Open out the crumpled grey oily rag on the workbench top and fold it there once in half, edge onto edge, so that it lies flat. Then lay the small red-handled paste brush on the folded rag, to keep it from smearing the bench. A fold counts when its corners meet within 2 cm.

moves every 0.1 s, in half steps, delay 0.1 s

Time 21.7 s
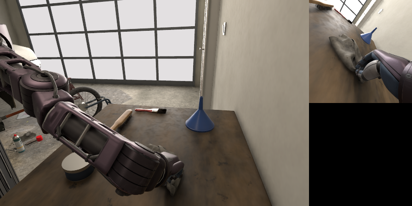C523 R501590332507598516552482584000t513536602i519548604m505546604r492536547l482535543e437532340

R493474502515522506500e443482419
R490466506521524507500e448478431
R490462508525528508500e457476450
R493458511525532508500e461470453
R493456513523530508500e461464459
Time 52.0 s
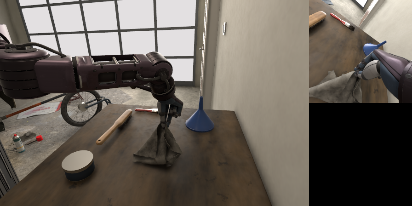C523 R505574374490598483548520585000t513530605i520539605m507540606r491536547l482535543e438520338

R514560549486490507500
R513562545486490507500
R511562544486490505500
R508554539488492505500
R507542531489494503500
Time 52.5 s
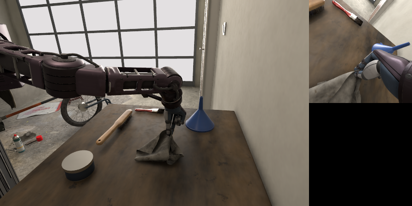C523 R509588384486595472540532586000t513530605i520539605m507540606r491536547l482535543e446527355

R504526517493496502500
hold
hold
hold
hold
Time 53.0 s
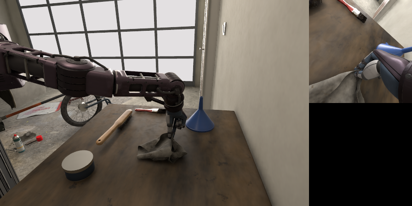C523 R510592386485594469538535586000t513530605i520539605m507540606r491536547l482535543e447529361

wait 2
Rt501510497i499500500m499499498r500499501l500500501
Rt500500498i501510501m499508499r500499504l501498504
Rt500492499i501517501m500516499r500499505l500499504
Rt500489500i501516500m499516500r500499504l501498505
Ri500511499
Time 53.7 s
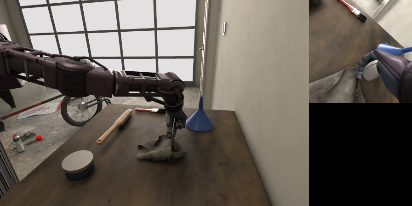C523 R510592386485594469538535586016t513525604i521554606m506554605r492535552l482534547e447529361

Rt500496500i499504500r500500502
Rm500501500r500500502l500500502
hold
hold
R498496501r500499501
R496486499503504497500
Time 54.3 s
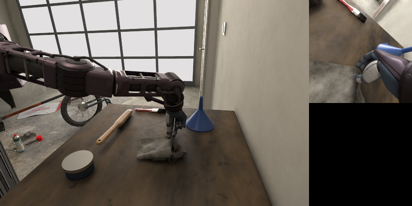C523 R510592386485594469538535586024t513521604i520557606m505558605r492534555l482533550e447529361

R497468497508510494500
R496444493515518491500
R493426486520524489500
R485422469520530487500
R475434452518534486500
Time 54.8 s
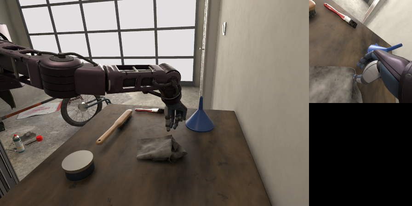C523 R509580384489598481553522582024t513521604i520557606m505558605r492534555l482533550e442524346

R465450429514538487500
R459464411511540490500
R454472399508542492500
R454474397508542492500
R452474397506542491500
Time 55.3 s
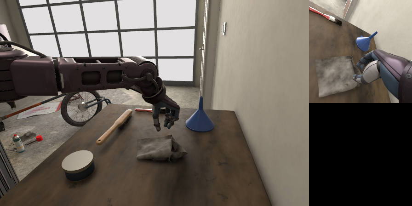C523 R500571363494600493578509561024t513521604i520557606m505558605r492534555l482533550e426515323

R452474397506542491500
R453476401506542493500e421458446
R458478408506538493500e428462461
R467482427506530493500e440476470
R477486446503522497500e459476483
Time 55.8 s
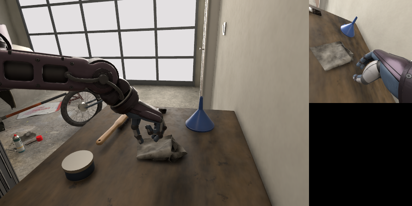C523 R490565341499600499594501534024t513521604i520557606m505558605r492534555l482533550e408505312

R488492474502512499500e478492490
Re496494499
R499498502
hold
R499498502498500499500
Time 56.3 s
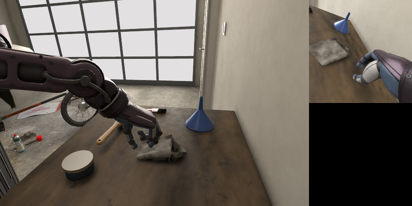C523 R489564337500600500596500529024t513521604i520557606m505558605r492534555l482533550e405503310

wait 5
R499500504
hold
hold
hold
R505502514500494500500t500499500i500501500m500501500
R509508527500486500500
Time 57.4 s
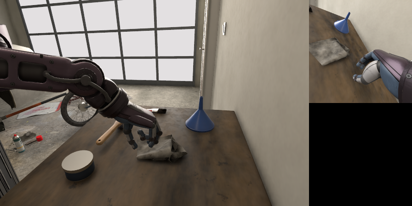C523 R489564337500600500596500529024t513521604i520557606m505558605r492534555l482533550e405503311

R517514548500474500500
R521520563500466500500
R524524574500460500500
R525526579500458500500
R527526579501456498500
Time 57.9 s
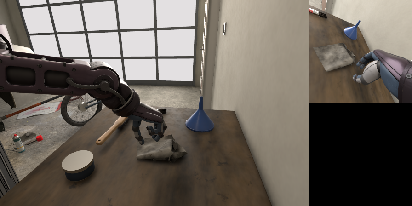C523 R493569350500600500586500551026t513520604i520558606m505559605r492534555l482533550e415509315

R527526579501456498500
R527526579500456500500
R525526579500456500500
R525526579500456500500
R525524577501456498500e558532563
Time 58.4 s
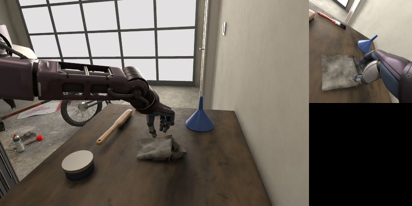C523 R500575368500600500562500579026t513520604i520558606m505559605r492534555l482533550e428518326

R524524574501456498500e557532568
R522524568501458498500e550528569
R519528561500464500500
R516532552500472500500
R509546535500482500500
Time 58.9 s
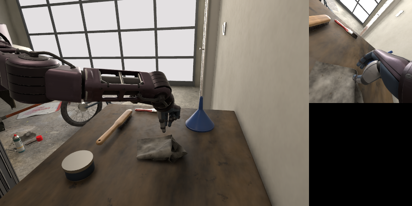C523 R506582384500600501533499594026t513520604i520558606m505559605r492534555l482533550e440525342

R503554519
R500552506
R497540503
R498522501
R498508501
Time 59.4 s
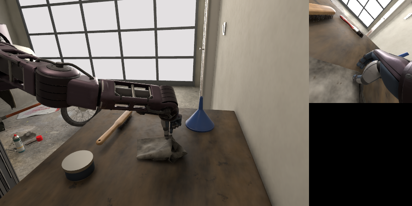C523 R507593388500600501527499596026t513520604i520558606m505559605r492534555l482533550e442531348

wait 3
R498502499
hold
hold
Rt500504500i500494500m500495500
hold
Rt500504500i500494500m500495500
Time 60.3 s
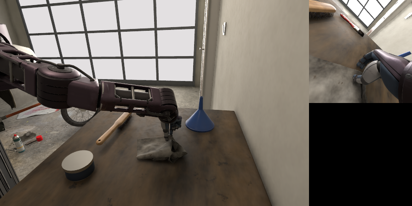C523 R507593387500600501528499596022t513521604i520556606m505557605r492534555l482533550e442531348

Rt500504500i500493500m500494500
Rt500504500i500494500m500495500
Rt500504500i500493500m500494500
Rt500505500i500493499m500494500
Rt500505500i500493499m500494500
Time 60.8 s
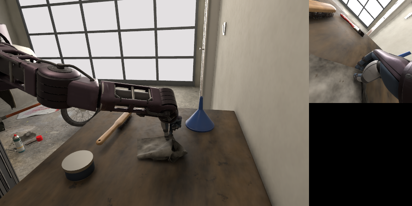C523 R507593387500600501528499596009t513526604i520546606m505548606r492534555l482533550e442531348

Rt500505500i500493498m500494499
R498504501t500505500m500494500
Rt500506500m500494500
Rt500503499i499500500m500499499
Rt501509497i498497499m499496497r500500499l500500499
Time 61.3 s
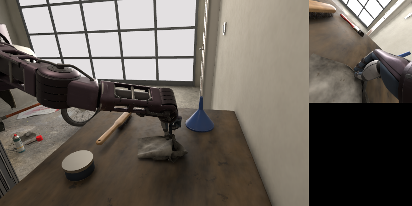C523 R507593388500600501528499596000t512529606i521540605m506541606r492534555l482533550e442531348

R498504499t501514496i498495498m499494497r500500497l501500498
hold
R499502502l501500498
Rr500500498l501500498
Rr500500498
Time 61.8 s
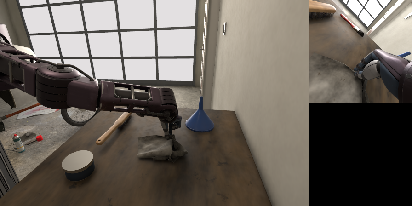C523 R507593387500600501528499596000t512530605i520539605m506541606r492533551l483533547e442531348

Rr500500498l500500498
Rr500500498l500500498
R499496502r500500498l500500498
R496482499500502500500r500501498l500500498
R495462495
R492434490500504500500r500501499l500501499
R489412485498506499500r500501499
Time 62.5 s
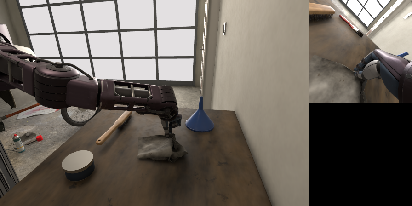C523 R507589387500600501528499596000t512530605i520539605m506541606r492534549l482533544e441528345

R488398482498508499500l500501499
R487396478498508499500l500501499
R487396472500508500500r499501499
R486394465500508500500
R483394462500508500500l500501500
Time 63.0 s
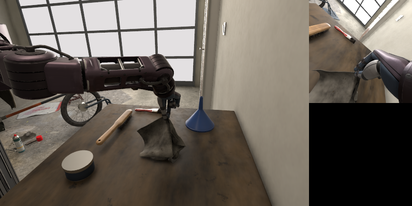C523 R504563380501600500535500594000t512530605i520539605m506541606r491536547l482535543e436518335

R482394458500508500500
R478400451499508502500
R474408440499510502500
R471426430500510500500
R467444421500510500500
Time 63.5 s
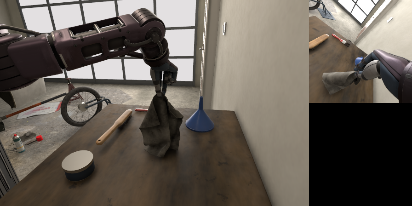C523 R500542369500600500541500591000t512530605i520539605m506541606r491536547l481535543e430511327

R465462412500510500500
R464476408500510500500
R463486406500510500500
R463488406499510502500
R462488407499510502500
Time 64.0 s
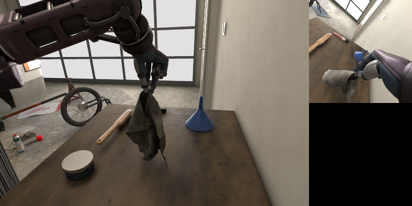C523 R492535348501600500549500587000t512530605i520539605m506541606r491536547l481535543e418508317

R465488412500510500500
R469490428500508500500e462472480
R477492446e470470488
R488496474
R496498493498502499500
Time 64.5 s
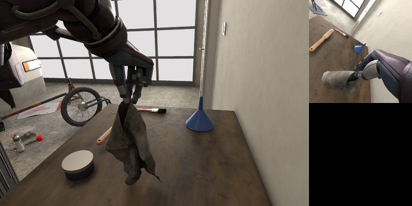C523 R485533330500600500554500584000t512530605i520539604m506541606r491536547l481535543e410503313

hold
hold
hold
hold
hold
